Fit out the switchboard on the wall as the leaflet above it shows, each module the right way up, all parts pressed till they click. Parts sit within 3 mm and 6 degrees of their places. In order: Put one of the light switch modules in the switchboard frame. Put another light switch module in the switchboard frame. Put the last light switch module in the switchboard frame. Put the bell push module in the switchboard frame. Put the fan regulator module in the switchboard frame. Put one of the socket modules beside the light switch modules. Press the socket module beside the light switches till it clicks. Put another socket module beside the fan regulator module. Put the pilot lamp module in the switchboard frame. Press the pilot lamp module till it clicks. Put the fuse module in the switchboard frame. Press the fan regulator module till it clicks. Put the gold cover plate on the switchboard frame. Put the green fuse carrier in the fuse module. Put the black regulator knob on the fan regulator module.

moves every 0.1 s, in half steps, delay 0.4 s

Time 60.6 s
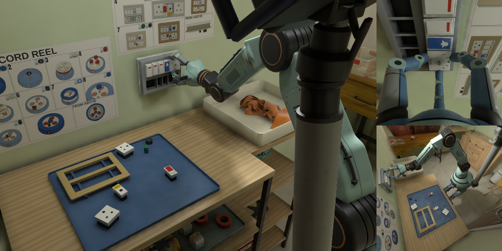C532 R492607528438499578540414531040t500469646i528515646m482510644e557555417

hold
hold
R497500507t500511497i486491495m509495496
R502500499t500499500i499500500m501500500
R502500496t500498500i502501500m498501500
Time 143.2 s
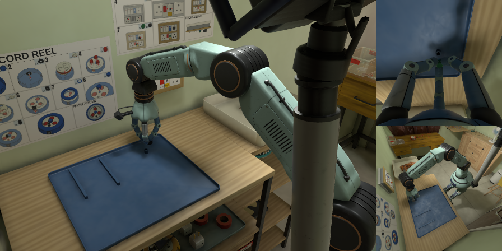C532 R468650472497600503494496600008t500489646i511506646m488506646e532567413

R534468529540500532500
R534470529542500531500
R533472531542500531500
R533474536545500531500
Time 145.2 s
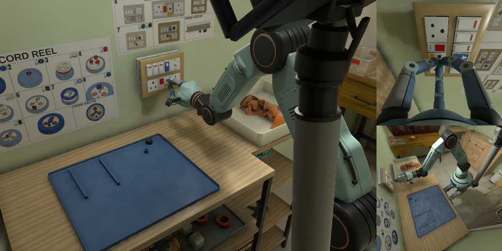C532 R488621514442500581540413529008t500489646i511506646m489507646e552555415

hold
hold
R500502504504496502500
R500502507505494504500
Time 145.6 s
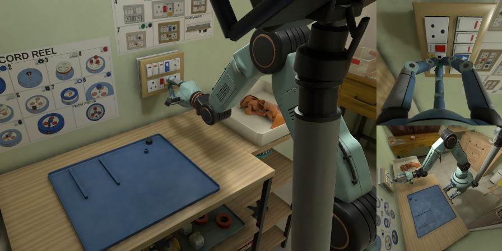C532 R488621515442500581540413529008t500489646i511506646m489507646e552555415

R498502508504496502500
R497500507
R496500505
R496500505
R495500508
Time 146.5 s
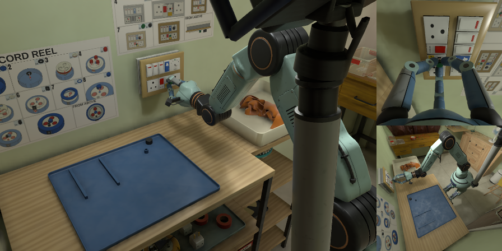C532 R487621517439497579541413528008t500489646i511506646m489507646e552557417

hold
hold
R498500504
R494500506
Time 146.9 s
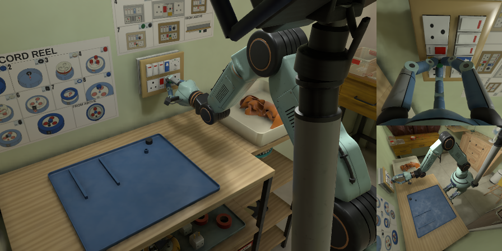C532 R486621518439497579541413528008t500489646i511506646m489507646e551558418

R494500509
R494500509
R494500509
R492500510
R491500512
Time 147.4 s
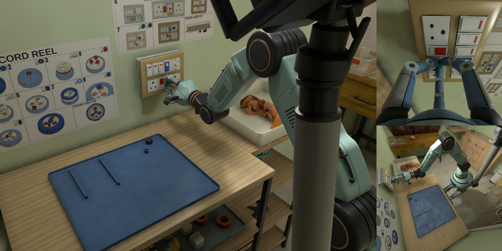C532 R485621519439497579541413528008t500489646i511506646m489507646e551559418

hold
hold
hold
hold
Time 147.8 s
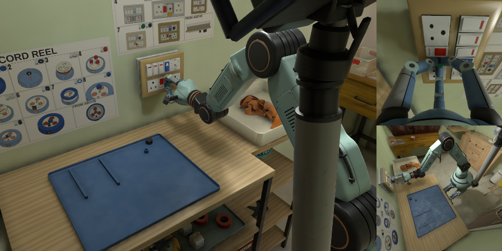C532 R485621520439497579541413528008t500489646i511506646m489507646e551559419

R494498509
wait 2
R496498505t500508496i489494494m510494494
R499498503t500501500i499500500m501500500
R500500500t500498500i502501500m498501500
R502500499t500496500i503502500m497502500
R502500499t500489500i509505500m491505500
R502500496t500486500i510506500m489506500
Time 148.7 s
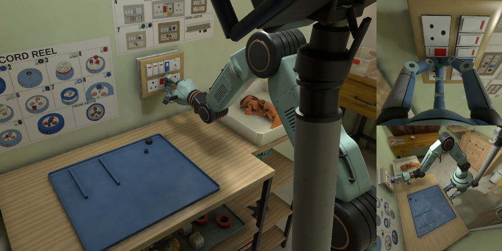C532 R485621519439498579541413529009t500489646i511507646m488507646e551559419

R503500493t500490500i507504500m493504500
R506500491t500496500
R512500486
R518500475499500498500
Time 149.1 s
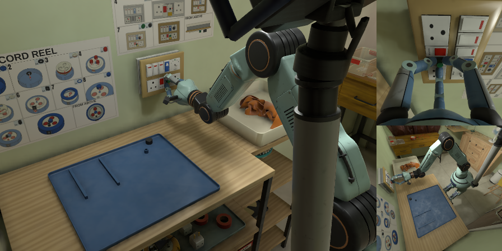C532 R485621519439497579541413528018t500484646i515509646m484509646e551559419

R518502456491500494500
R516508441483500484500
R500514434472498465500
R482522439461496451500
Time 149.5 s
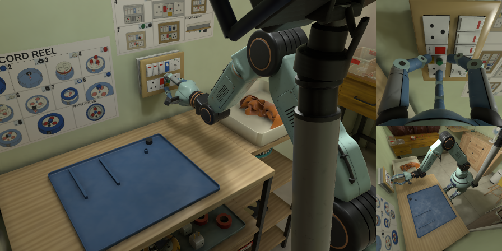C532 R487621517439497579541413528035t500474646i522513647m478513646e551558418

R472526449458494446500
R469526460459492448500
R467524469460488449500
R467526473462488453500
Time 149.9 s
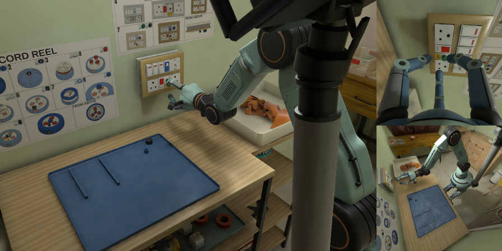C532 R489624506440515578529412539035t500474647i522513647m478513646e555549408

R468526477461488456500
R466528478464488459500
R469528484466486462500
R473528486465486465500
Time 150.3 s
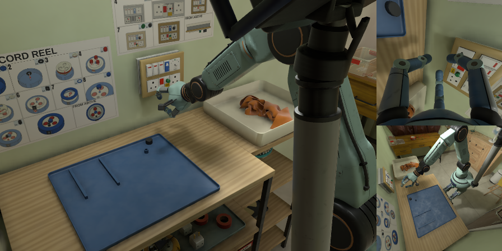C532 R483630496450558564493423564035t500474647i522513647m478513646e557544400

R476530487466488467500
R477530488471488471500
R478532490473488474500
R479534492474488476500
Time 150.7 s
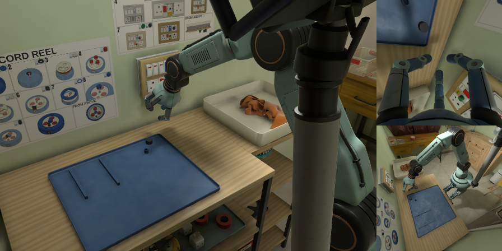C532 R476637491468585541466449579035t500474647i522513647m478513646e549550405

R480538494476490479500
R482542494478490483500
R488544496484494489500
R492542495491496494500
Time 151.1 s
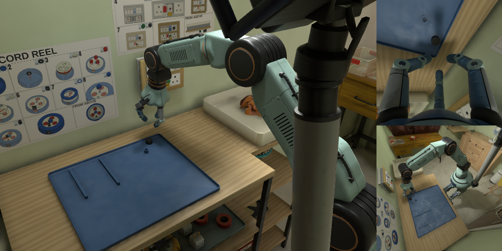C532 R472643488486597518449478583035t500474647i522513647m478513646e538564415

R496524498496498498500
hold
hold
hold
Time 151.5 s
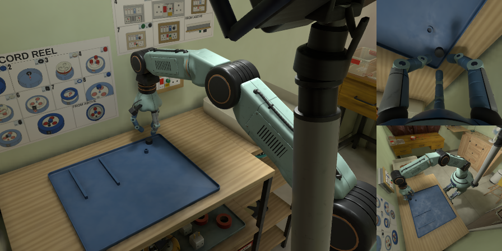C532 R468652486499600502442498581035t500474647i522513647m478513646e529582423

hold
R500514500
R500526500
R500526500
R500520500
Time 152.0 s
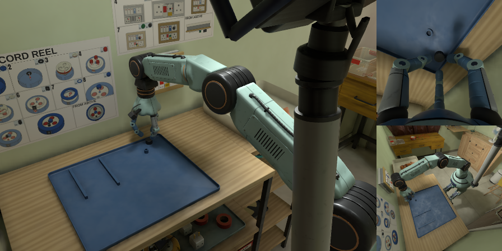C532 R468655486500600500441500581035t500474647i522513647m478513646e528585424

R500516500
R500512500
hold
hold
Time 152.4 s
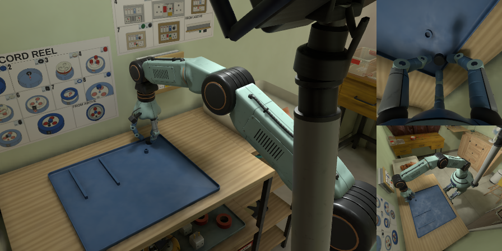C532 R468659486500600500441500581035t500474647i522513647m478513646e527585424

hold
hold
hold
Rt500505500i496497500m503498500
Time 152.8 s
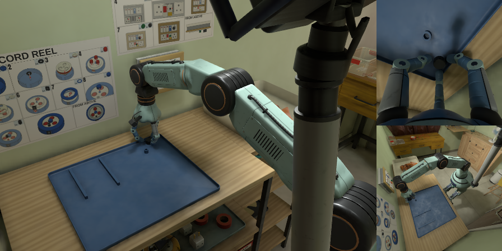C532 R468662486500600500441500581035t500474647i522513647m478513646e527586424

hold
Rt500505500i496497500m503498500
Rt500505500i496498500m503498500
Rt500505500i496498500m503498500
Rt500505500i495498500m503498500
Rt500499500i500500499m503498501
Rt500502499i498498499m501500500
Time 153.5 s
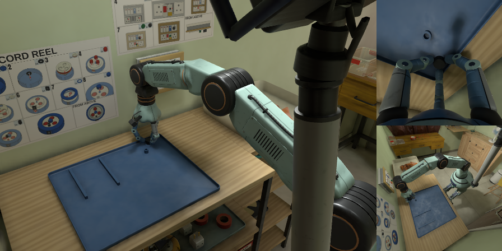C532 R468662486500600500441500581027t500479647i519510647m480512646e527586424

Rt500511495i486491493m512493494
Rt500521489i475485484m522487485
Rm522487486
Ri477486485
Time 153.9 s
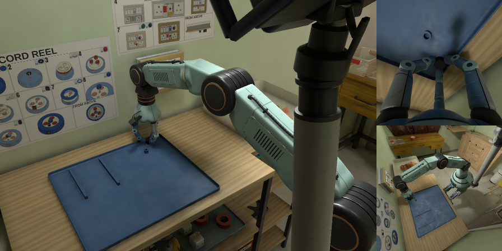C532 R468662486500600500441500581022t500482647i516510647m483510647e527586424

Ri478485485
hold
Rm521489487
hold
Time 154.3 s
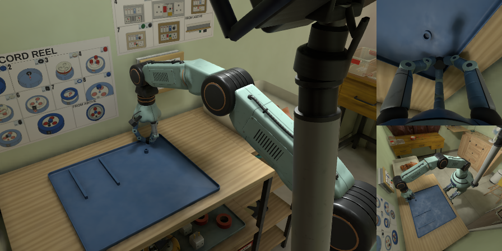C532 R468662486500600500441500581018t500484646i515510646m484509646e527586424

hold
R505472501504502502500
R512444504510502505500
R523432507519502512500
R530434510525502518500
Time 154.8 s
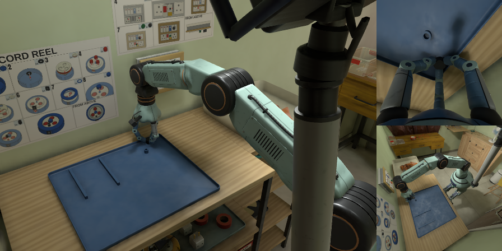C532 R468662486500600500441500581018t500484646i515510646m484509645e527586424

R535436512531502521500t500520490i476484484m522487486
R538440512535502523500t500518490i478484485m521488487
R539442514540500527500t500519490i477483484m522487486
R544444518544500530500t500518490i478484485m521488487
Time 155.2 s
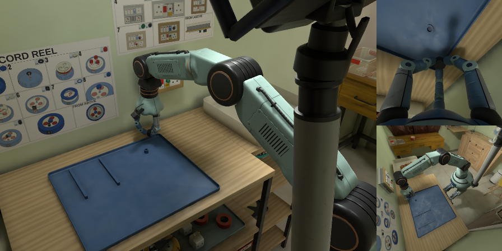C532 R470652487495600508442491581018t500484646i515510646m485509645e532575420

R547446520546500533500t500520490i476484484m522488486
R549444524549500536500
R547446528551500537500t500522488i473482481m525486483
R546448530551498537500t500520490i476484484m522487486
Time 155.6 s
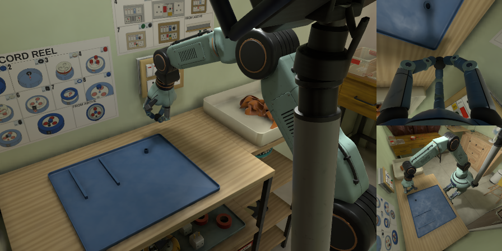C532 R478639491477592533448460575018t500484646i515509646m485509645e546554409

R545448536551498535500t500522487i474482480m524485483
R543448544551498535500t500524486i471481478m527484481
R540446562552500536500t500526484i470480476m528484479
R531448575551498537500
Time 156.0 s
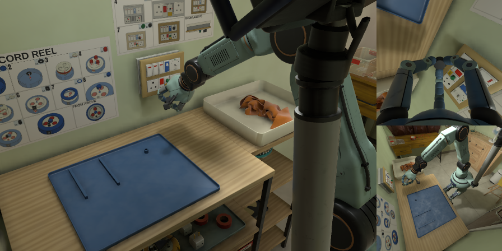C532 R487626496456565562464424554018t500484646i515509646m485509645e559542398

R510464571539498526500
R491482559523500514500
R485494537511500507500
R490500518
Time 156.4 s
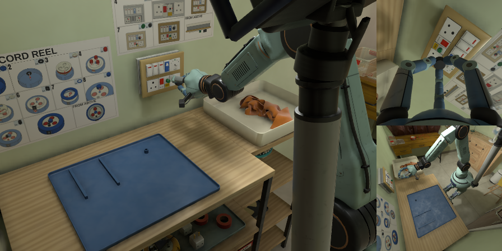C532 R497613507443524579487403520018t500484646i515509646m485509645e562542399

R494500509t500523486i472481479m525485482
R496500505t500518490i478484485m519488488
R498500504
hold
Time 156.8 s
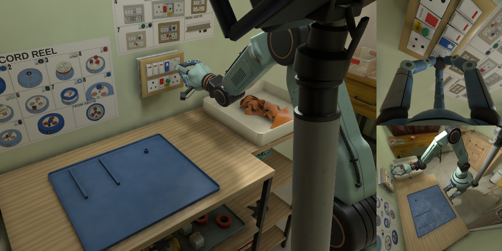C532 R496607519440501580499400501018t500484646i515509646m485509645e559549410

hold
hold
hold
hold
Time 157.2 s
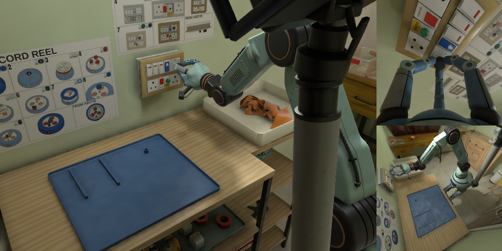C532 R495607520440501580500400501018t500484646i515509646m485509645e559550411

hold
R498502504496502498500
R497502507495504496500
R498500504496502498500
R498500504
R498500504
R496500505
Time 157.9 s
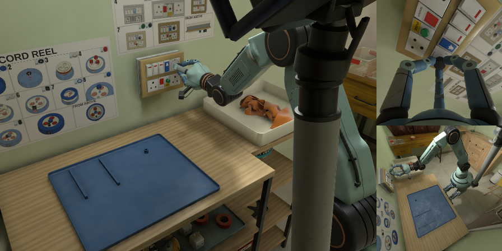C532 R495608521441502581499400502018t500484646i515509646m485509645e559550411

R495500508
R494500509
R495500508
R498500504
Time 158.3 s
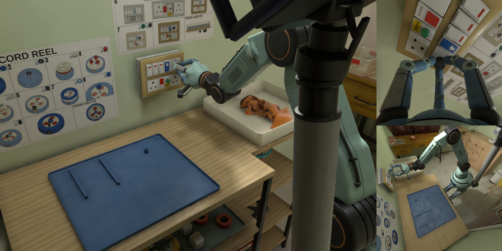C532 R495608522442504581498400503018t500484646i515509646m485509645e558550411

R498500501
hold
hold
hold
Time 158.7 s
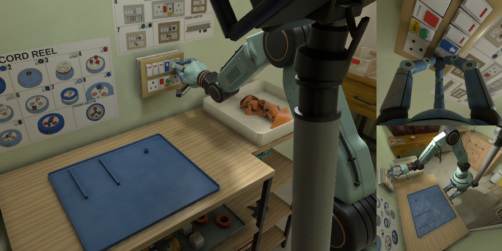C532 R493608523442504581498400503018t500484646i515509646m485509645e558550412

R498500504
R495500508
R494500509
R494500509
R493500511t501520489i477483483m520487487
R491500512t501522488i474482481m523486485
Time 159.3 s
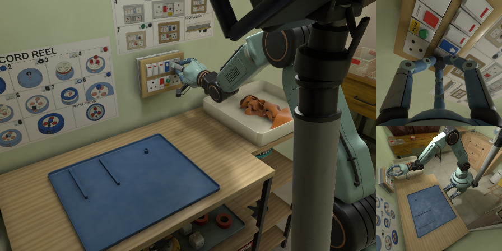C532 R493608524442504581498400503018t500484646i515509646m485509645e558551412

R491500512t501524486i471481479m525485483
R491500512t501526485i471481478m527484481
Rt501525485
Ri469483478m528485480
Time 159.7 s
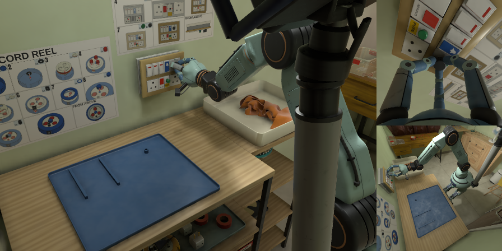C532 R492608525442504581498400504017t500484646i515508646m485508645e557552413

hold
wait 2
R497500507t500513494i483490491m515491492
R502500499t500499500i499500500m501500500
R503500498t500498500i501501500m498501500
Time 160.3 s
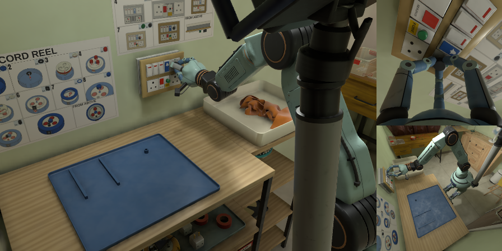C532 R492608525441504581498400503017t500484646i515508645m485508645e557552413

R503500498t500496500i503501500m497501500
Rt500493500i505502499m495503500
R502500496t500493500i505502499m494504500
R505500492i504502500m497502501
R507500489
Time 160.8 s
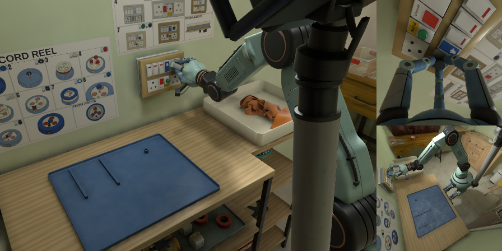C532 R492608525441504581498400503021t500482646i516510646m483509645e557551413

R511500484m500500501
R518500475
R535498453
R550500432
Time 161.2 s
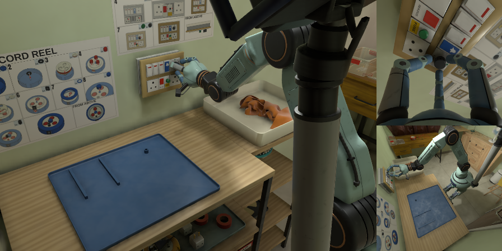C532 R493608524442504581498400504034t500475646i521512646m478513646e558551412

R557498421
R557498421
R557500421
R553500426
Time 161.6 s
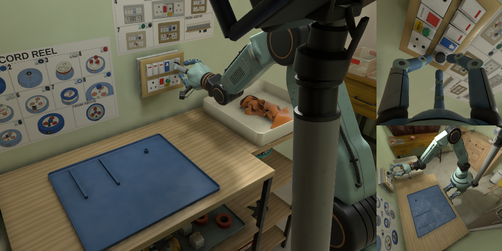C532 R498608517442504581498400504035t500474646i522513646m478513646e560547408

R533500454
hold
hold
R501500502
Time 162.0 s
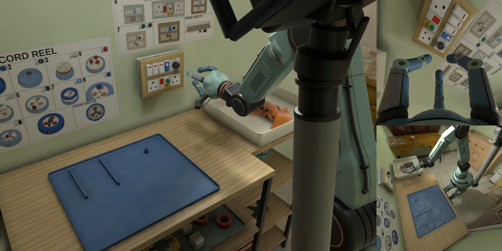C532 R510608500442504581498400503035t500474646i522513646m478513646e566540396

hold
hold
hold
hold
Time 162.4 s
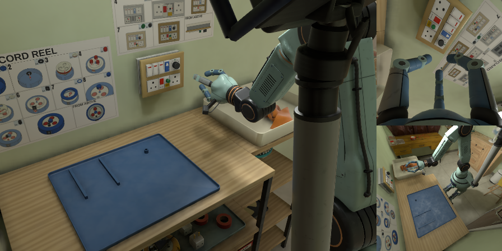C532 R515608494442504581498400503035t500474646i522513646m478513646e568538392

hold
hold
hold
hold
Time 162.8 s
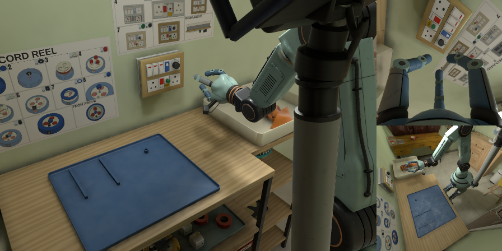C532 R515608494442504581498400503035t500474646i522513646m478513646e568538392

hold
hold
hold
hold
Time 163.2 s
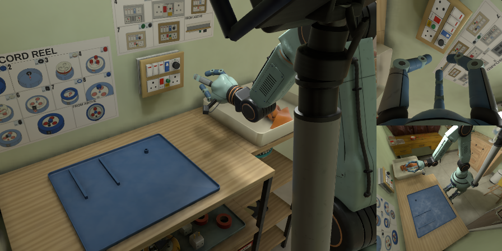C532 R515608494442504581498400503035t500474646i522513646m478513646e568538392

hold
hold
hold
hold
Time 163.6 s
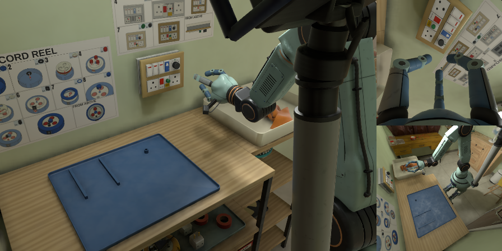C532 R515608494442504581498400503035t500474646i522513646m478513646e568538392

done
